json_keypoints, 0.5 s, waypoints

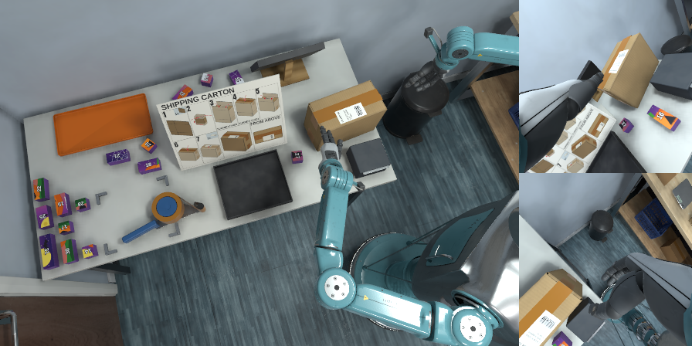R 517 -317 1085, 28 58 -76, -33 -69 -64, 52, tips 15 13 124, 21 80 125, 4 81 125. L 576 61 1027, 14 2 -99, -63 77 -7, 28, tips 55 -104 74, 26 -141 101, 4 -154 102. Base. Camera 446 495 2226, 20 -21 -96, -74 -67 -1
{"right": {"points": [483.9, -387.0, 1176.4, 529.4, -292.5, 1107.8, 505.5, -342.2, 1061.4], "thumb": [15.1, 13.1, 124.2], "index": [21.3, 79.8, 125.1], "middle": [3.8, 80.7, 125.4]}, "left": {"points": [559.2, 58.0, 1145.4, 560.5, 79.3, 1024.9, 591.0, 41.9, 1028.3], "thumb": [55.3, -103.8, 74.1], "index": [26.2, -140.6, 100.6], "middle": [4.2, -153.7, 101.8]}, "base": [0.0, 0.0, 0.000]}

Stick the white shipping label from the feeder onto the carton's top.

{"done": true}
